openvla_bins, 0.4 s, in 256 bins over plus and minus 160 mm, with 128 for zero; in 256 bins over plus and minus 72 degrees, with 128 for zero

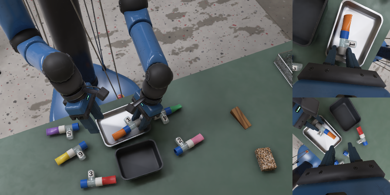R -149 74 892, 30 67 68, -15 74 -66, 42. L -23 82 1024, -27 65 71, -56 -71 43, 33. Camera 935, 1 -53 -85

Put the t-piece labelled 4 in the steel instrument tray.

128 128 128 128 128 128 115 128 121 118 128 129 128 88
